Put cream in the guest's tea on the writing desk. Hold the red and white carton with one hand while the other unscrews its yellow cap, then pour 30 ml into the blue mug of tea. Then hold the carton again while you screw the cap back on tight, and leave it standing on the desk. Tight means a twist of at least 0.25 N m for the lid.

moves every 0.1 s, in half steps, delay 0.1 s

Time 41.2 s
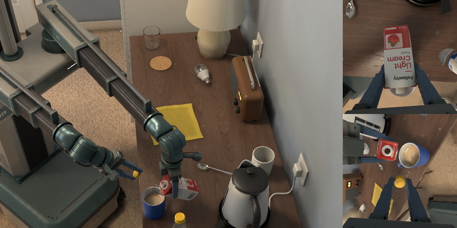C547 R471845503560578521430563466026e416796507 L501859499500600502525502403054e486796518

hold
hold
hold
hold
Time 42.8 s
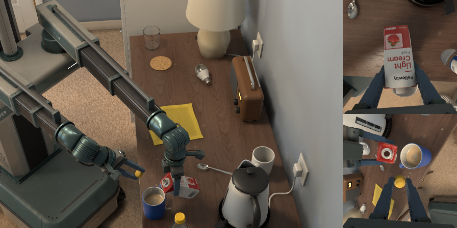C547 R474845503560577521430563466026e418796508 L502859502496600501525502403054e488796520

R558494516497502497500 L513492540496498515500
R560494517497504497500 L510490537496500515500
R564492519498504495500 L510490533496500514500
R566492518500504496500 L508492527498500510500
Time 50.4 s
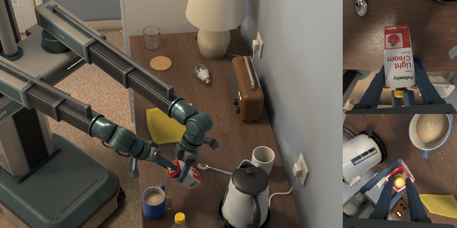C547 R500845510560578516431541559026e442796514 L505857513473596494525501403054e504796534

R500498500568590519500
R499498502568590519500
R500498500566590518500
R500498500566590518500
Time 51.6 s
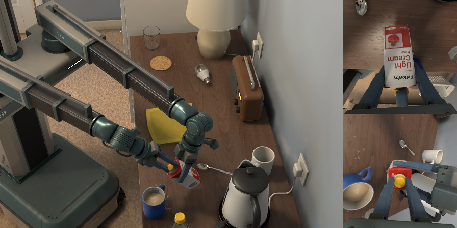C547 R500845510560578516579439502026e442796515 L505857512473596495525502403054e504796533

R498498499566588518500
R498498499565584517500
R498498499558578516500
R498498499549564512500
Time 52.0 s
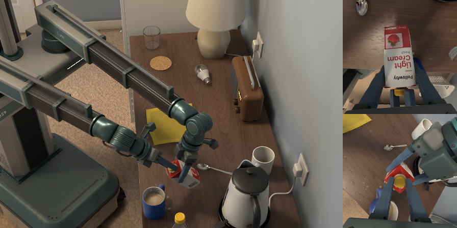C547 R500846510560578516564465431026e442796515 L505857513473596495525502403054e504796534

R498498499537550510500
R498498499522530505500
R498496499510512502500
hold
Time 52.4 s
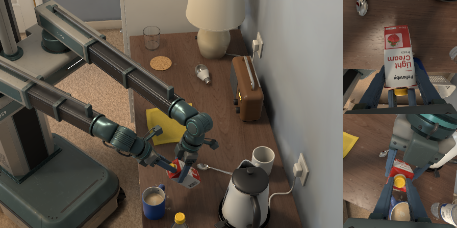C547 R500846510560579515542485411026e442796515 L505857513473596496524502403054e504796533

hold
hold
hold
R497496501500502500518
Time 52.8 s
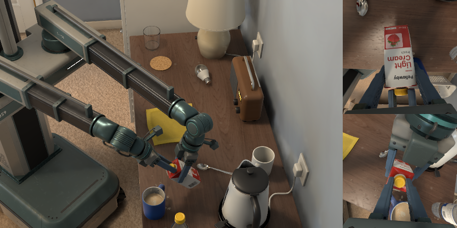C547 R500846510560579516542486410026e442796515 L505857513472596496524503403054e504796533

hold
hold
hold
hold
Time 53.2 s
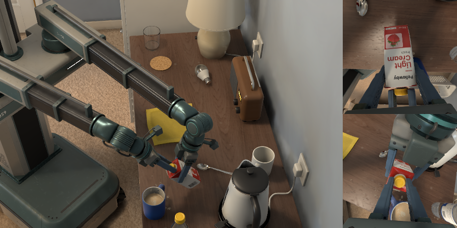C547 R500846510560579515542485410027e442796515 L505857513473596496524502403054e504796533

hold
L498496499498498499500
hold
L499496502
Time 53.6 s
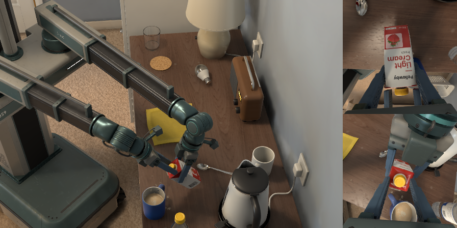C547 R500846510560579515541486410044e442796515 L505857513473596494526501403054e504796534

hold
hold
hold
hold
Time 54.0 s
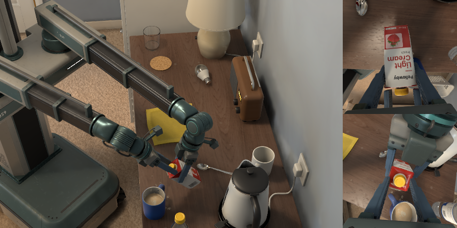C547 R500846510560579515541486410044e442796515 L505857513473596494526501403054e504796534

hold
hold
hold
hold
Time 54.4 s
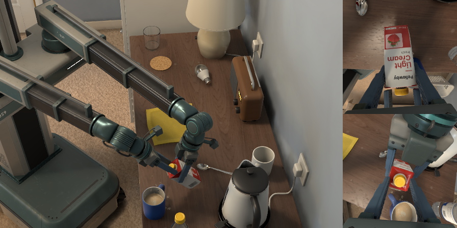C547 R500846510560579515541486410044e442796515 L505857513473596494526501403054e504796534

R494492499503502497500 L499498502502502496500
R486488496505504493500 L501500503502502490500
R476482494508506491500 L502502501501500487500
R473480497509508489500 L504502502501498487500
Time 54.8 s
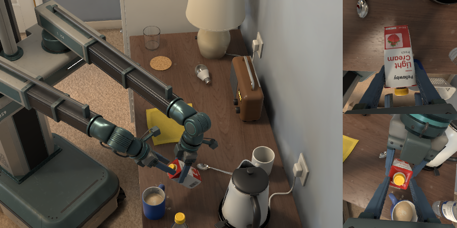C547 R499845509562577516539487409044e440796514 L505857513477597495525501403054e503796534

R474484500508506492500 L502498501499492491500
R479492504 L501496498495484496500
R479494508503502499500 L502494496490476498500
R476496511503502499500 L505492493487470499500
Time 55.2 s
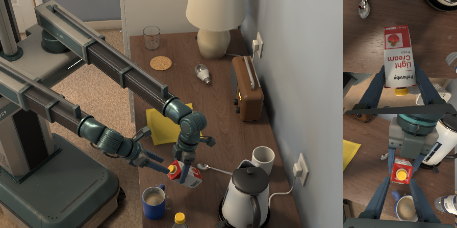C547 R494842509566573517536490407044e433796514 L506858512482598492533498406054e499796535

R470494513503500499500 L505490493485464500500
R467494516504500500500 L509488493483458499500
R465494520504500500500 L517486496481452498500
R465494522504500500500 L522484499478448499500
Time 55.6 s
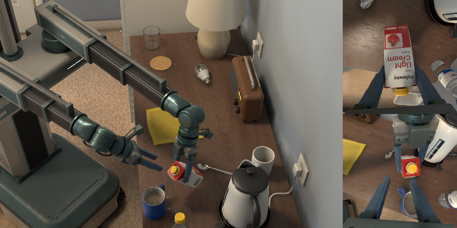C547 R488842512566573519535493407044e428796516 L508857511487596476557488419054e498796542

R466494524504500500500 L529480504478448499500
R467494525504500500500 L532480507478448499500
R472494525504500500500 L536478511478450499500
R474494526505498498500 L539476517478450499500
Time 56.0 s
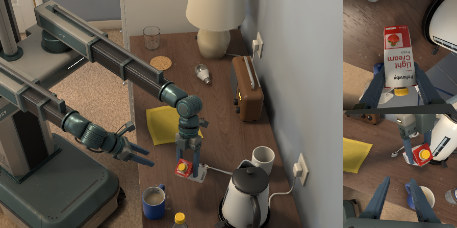C547 R481841517566572521535496406044e421796519 L514854511500591459583477449054e496796552

R475494528 L542476523479450498500
R475494528504498500500 L544474530481450498500
R477494529504498500500 L546472535480450500500
R479492528505498498536 L548472540480450500500
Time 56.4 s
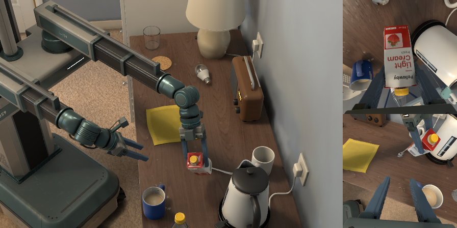C547 R476841522566571524536499407044e415796523 L523849516518584449595472486054e493796563

R480494531505498498500 L547474547481452498500
R480494531505496498500 L545474552481452498500
R480494531504496500500 L546472559481452498500
R480494531504496500500 L546472565481452498500
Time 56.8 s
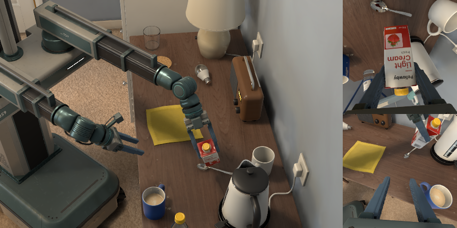C547 R472840529567569528538501407048e411796526 L534845526537577447593472524054e491796573

R482492531504498500500 L542474568481454498500
R482492531505498498500 L541474572480454500500
R482492531505496498500 L538476578480456500500
R480492531504496500500 L536478583483456499500
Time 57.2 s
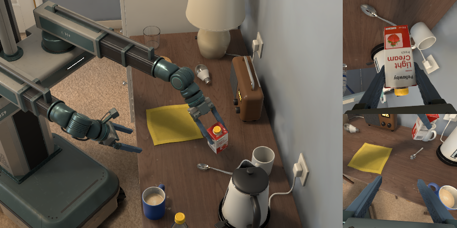C547 R468839535566568532539504408080e408796530 L543840541554569453579478557054e488796583

R480494531504496500500 L533478586483456499500
R479492533504496500500 L530480587483456499500
R480492531505496498500 L524482591483458499500
R478492530 L521482592483460499500
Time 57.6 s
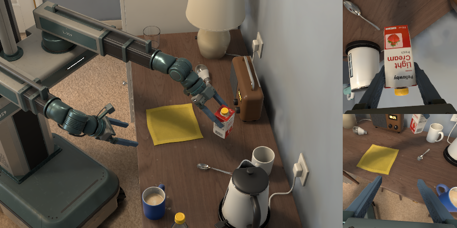C547 R464838541566566536542507410080e404796534 L550837559568564464556486581054e486796593

R479492528503498499500 L517484588485462500500
R480492526504496500500 L512488579487466499500
R482494521 L507490569489472500500
R484494517503498499500 L505490559492478499500
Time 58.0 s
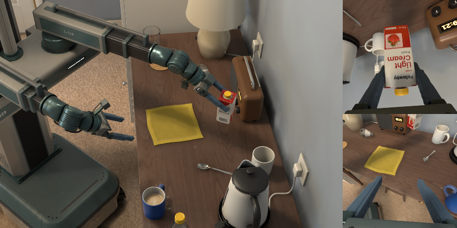C547 R461837547565565539544510411080e400796537 L553834577576560476533495594054e484796602

R487494516 L501492548494484499500
R489496510503500499500 L500494535496488500500
R493496506 L498496519
hold
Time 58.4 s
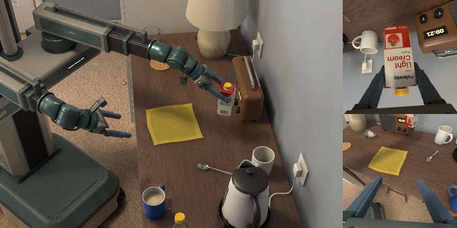C547 R458837550565564540545511411080e398796539 L554834585579559482522499597054e482796607

R497498501
hold
hold
hold
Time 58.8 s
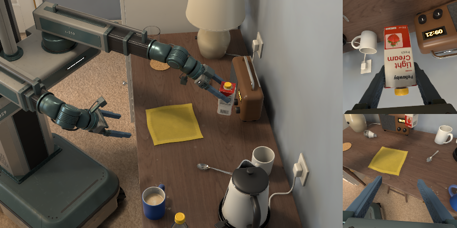C547 R458837550565564540544511411080e398796539 L554834586579559483522499597054e482796607

hold
hold
hold
hold
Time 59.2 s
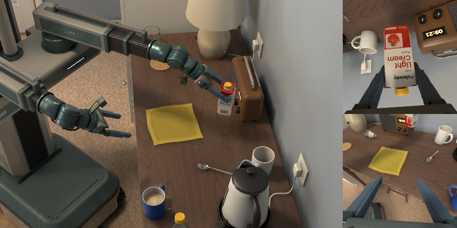C547 R458837550565564541545511411080e398796539 L554834586579559483522499597054e482796607

R497502501 L497500501
R497514501e501516498 L497510501e497516501
R497528501e501530498 L497526501e497530501
R497542501e503540499 L497540501e500540500
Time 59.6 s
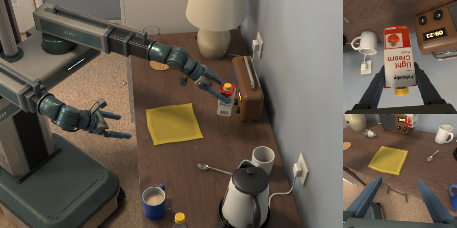C547 R458839550565564540544511411080e398798539 L554836586579559483522499597054e482798607

R499552502e504546500 L497550501e503546499
R499556502e506546501 L497552501e504546500
R498554499e504546500 L497550501e503546499
R498550499e503544499 L497548501e502544501
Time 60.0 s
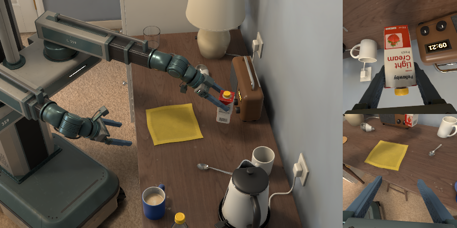C547 R458849550564565540544511411080e398807540 L554846586578560483522499597054e483807607

R497550501e503546499 L497548501e502546501
R497550501e502546501 L497548501e500546500
R497548501e502544501 L497546501e500544500
R497548501e503546499 L497546501e500546500
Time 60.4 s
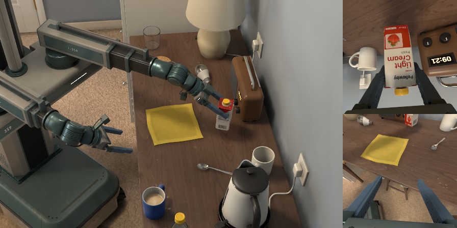C547 R458859550564565540544511411080e398817540 L554856586578561483522499597054e483817607

R497548501e503544499 L497546501e500544500
R497544501e501546498 L497542501e497546501
R497534501e497542497 L497530501e495542502
R497518501e499524497 L497514501e497524501
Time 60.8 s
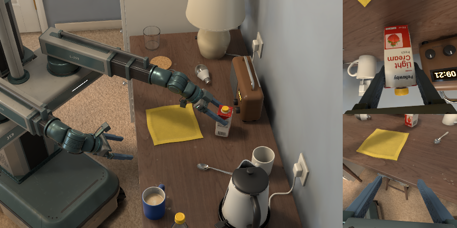C547 R458869550565565540544511411080e398827540 L554866586578560483522499597054e483827607

hold
hold
R500498500
hold
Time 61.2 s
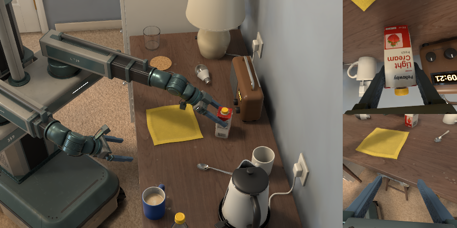C547 R458870550565564540544511411080e397830539 L554867586579559482522499597054e482830607

L500498500500500500521
hold
hold
hold
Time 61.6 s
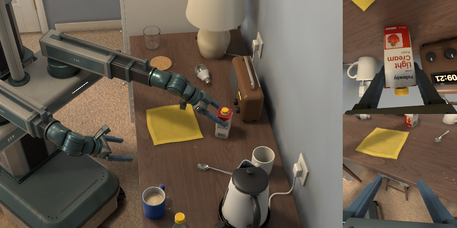C547 R458870550565564540544511411080e398830539 L554867586579559483522499597068e482830607

hold
L497496501
L492496503
L464498508
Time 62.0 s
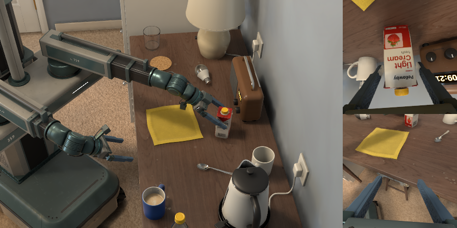C547 R458870550565564540544511411080e398830539 L554867586579559482522499597075e482830607

L433498515
L413496521
L410496522500500500505
L413498521
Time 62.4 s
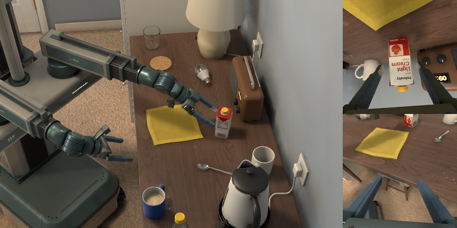C547 R458870550565564540544511411080e398830539 L540867589579559482522499597075e471830610

L422498519
L450498511
hold
hold
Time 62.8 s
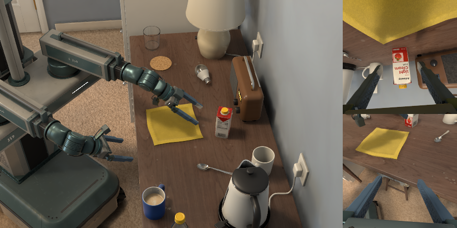C547 R458870550565564540544511411080e398830539 L527867592579559483522499597080e456830615

hold
L499498502
hold
hold
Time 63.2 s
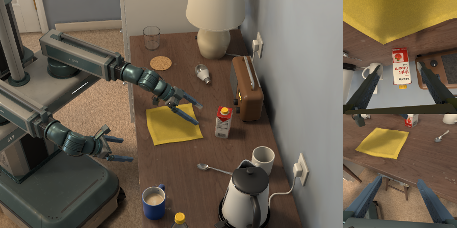C547 R458870550565564540544511411080e398830539 L527867592579559483522499597080e456830615

hold
hold
hold
hold
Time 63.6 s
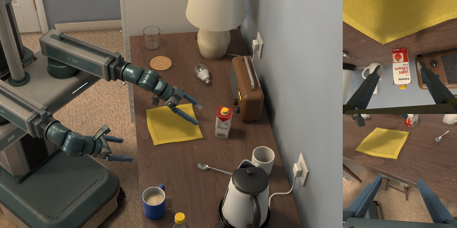C547 R458870550565564540544511411080e398830539 L527867592579559483522499597080e456830615

hold
hold
hold
hold
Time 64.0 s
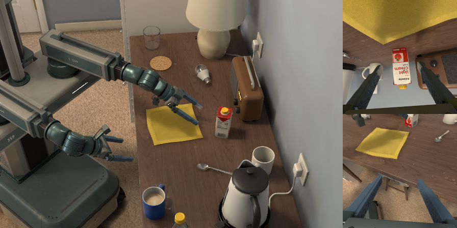C547 R458870550565564540544511411080e398830539 L527867592579559483522499597080e456830615

hold
hold
hold
hold
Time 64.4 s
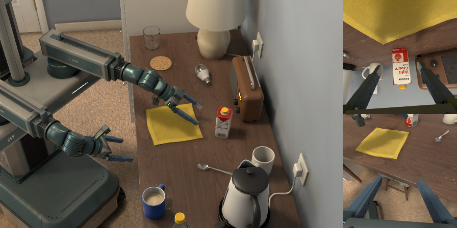C547 R458870550565564540544511411080e398830539 L527867592579559483522499597080e456830615

hold
hold
hold
hold
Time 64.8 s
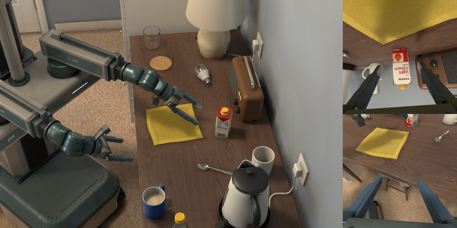C547 R458870550565564540544511411080e398830539 L527867592579559483522499597080e456830615

hold
hold
hold
hold
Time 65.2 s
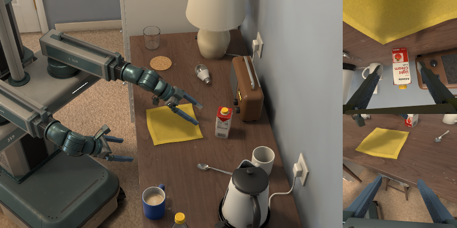C547 R458870550565564540544511411080e398830539 L527867592579559483522499597080e456830615

done
